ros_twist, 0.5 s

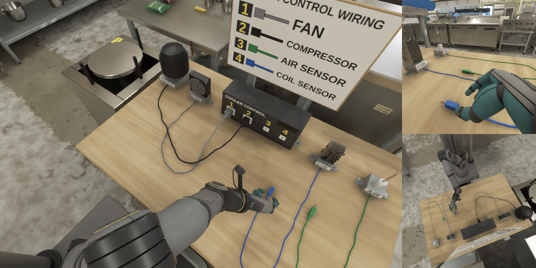R 476 -225 40, 70 -2 -71, -3 -100 0, 16, tips 13 20 104, 12 59 106, 6 37 63. Base. Camera 192 -204 706, 43 36 -83, 61 -79 -3

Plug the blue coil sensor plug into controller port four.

twist: {linear: {x: 0.032, y: -0.001, z: -0.036}, angular: {x: 0.00, y: 0.00, z: -0.02}}
gripper: {position: 0.004}
thumb: {thumb_x: 0.000, thumb_y: 0.013, thumb_z: 0.000}
index: {index_x: 0.001, index_y: -0.021, index_z: 0.002}
middle: {middle_x: 0.000, middle_y: 0.000, middle_z: 0.000}
cmd_vel: {linear: {x: 0.000, y: 0.000}, angular: {z: 0.000}}
